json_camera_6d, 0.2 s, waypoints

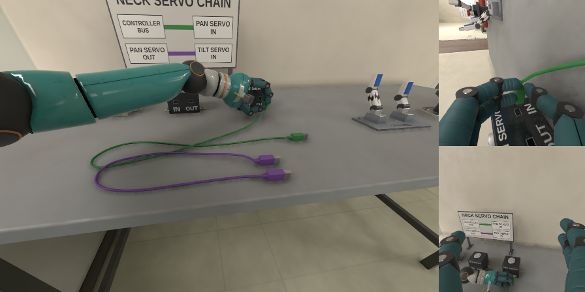R 225 -391 77, -34 -46 82, 94 -20 28, 126, tips 0 -75 146, 12 74 147, -12 74 147. L 143 -141 463, 88 6 48, -33 80 50, 5, tips 0 23 147, 12 2 137, -12 0 139. Base. Head 14 33. Camera 188, 0 -84 -55
{"right": {"position": [0.225, -0.391, 0.077], "rotation": [-0.039, -0.867, -0.497, 0.938, -0.203, 0.281], "gripper": 0.126, "thumb": [0.000, -0.075, 0.146], "index": [0.012, 0.074, 0.147], "middle": [-0.012, 0.074, 0.147]}, "left": {"position": [0.143, -0.141, 0.463], "rotation": [0.350, 0.600, -0.720, -0.332, 0.798, 0.503], "gripper": 0.005, "thumb": [0.000, 0.023, 0.147], "index": [0.012, 0.002, 0.137], "middle": [-0.012, 0.000, 0.139]}, "base": [0.000, 0.000, 0.000], "head": [0.242, 0.580]}

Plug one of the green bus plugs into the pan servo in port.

{"right": {"position": [0.225, -0.390, 0.077], "rotation": [-0.038, -0.867, -0.497, 0.938, -0.203, 0.282], "gripper": 0.126, "thumb": [0.000, -0.075, 0.146], "index": [0.012, 0.074, 0.147], "middle": [-0.012, 0.074, 0.147]}, "left": {"position": [0.140, -0.147, 0.471], "rotation": [0.355, 0.601, -0.716, -0.320, 0.798, 0.512], "gripper": 0.000, "thumb": [0.000, 0.003, 0.139], "index": [0.012, 0.016, 0.127], "middle": [-0.012, 0.015, 0.129]}, "base": [0.000, 0.000, 0.000], "head": [0.242, 0.579]}
